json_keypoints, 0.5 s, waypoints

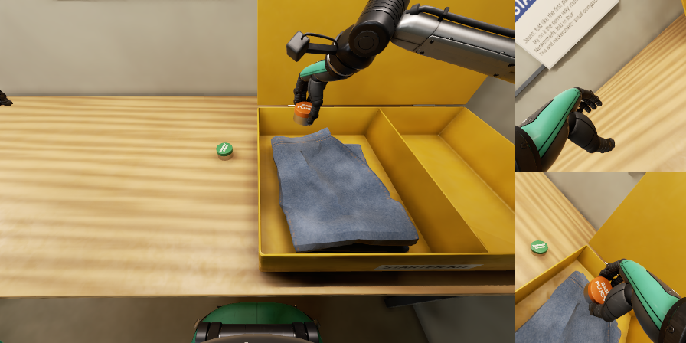R 548 -118 1016, -1 0 -100, 97 24 -1, 46, tips 15 18 124, 21 79 125, 4 78 125, -12 72 122, -28 75 109. L 466 538 1061, 25 -4 -97, -95 17 -26, 70, tips 15 -5 124, 21 -89 125, 4 -90 125, -12 -90 122, -28 -92 108. Base. Head 0 42. Camera 144 0 1274, 64 0 -77, 0 -100 0
{"right": {"points": [549.3, -118.4, 1135.7, 516.4, -126.3, 1016.0, 580.2, -110.3, 1015.4], "thumb": [15.2, 17.8, 124.2], "index": [20.9, 79.0, 125.1], "middle": [3.6, 78.2, 125.2], "ring": [-12.3, 72.3, 121.8], "little": [-27.6, 74.5, 109.4]}, "left": {"points": [435.9, 543.5, 1176.9, 423.6, 545.5, 1049.3, 509.1, 530.6, 1072.5], "thumb": [15.1, -4.5, 124.3], "index": [20.7, -89.1, 125.3], "middle": [3.9, -89.7, 125.2], "ring": [-12.2, -90.2, 121.9], "little": [-27.6, -91.7, 108.4]}, "base": [0.0, 0.0, 0.000], "head": [-0.001, 0.732]}

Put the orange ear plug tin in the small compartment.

{"right": {"points": [557.4, -316.3, 1136.2, 530.7, -318.0, 1016.5, 581.5, -315.2, 1015.9], "thumb": [16.3, 31.1, 121.5], "index": [21.2, 69.6, 124.0], "middle": [4.0, 73.8, 124.3], "ring": [-12.4, 72.3, 121.9], "little": [-27.5, 75.3, 109.4]}, "left": {"points": [436.0, 543.5, 1176.5, 423.7, 545.6, 1049.0, 509.0, 530.7, 1072.0], "thumb": [15.0, -4.1, 124.3], "index": [20.8, -88.9, 125.3], "middle": [3.9, -90.2, 125.2], "ring": [-12.2, -90.0, 121.9], "little": [-27.5, -91.7, 108.5]}}
